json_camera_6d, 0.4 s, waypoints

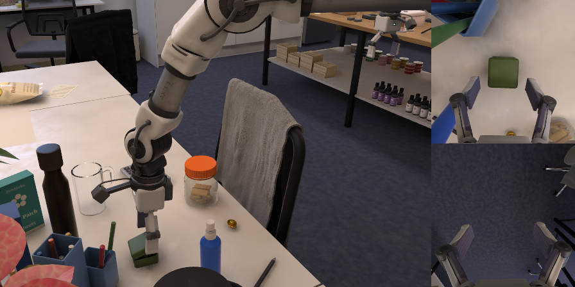R 570 -299 1397, -1 91 42, -90 17 -40, 96. L -142 193 850, -8 90 43, -35 -43 83, 76. Camera 617, 0 -89 -46
{"right": {"position": [0.570, -0.299, 1.397], "rotation": [0.434, 0.380, -0.817, -0.901, 0.172, -0.398], "gripper": 0.096}, "left": {"position": [-0.142, 0.193, 0.850], "rotation": [-0.933, 0.082, -0.350, -0.350, -0.428, 0.833], "gripper": 0.076}}

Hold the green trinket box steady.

{"right": {"position": [0.552, -0.286, 1.383], "rotation": [0.369, 0.303, -0.878, -0.928, 0.081, -0.363], "gripper": 0.076}, "left": {"position": [-0.145, 0.223, 0.864], "rotation": [-0.933, 0.081, -0.351, -0.351, -0.429, 0.833], "gripper": 0.076}}
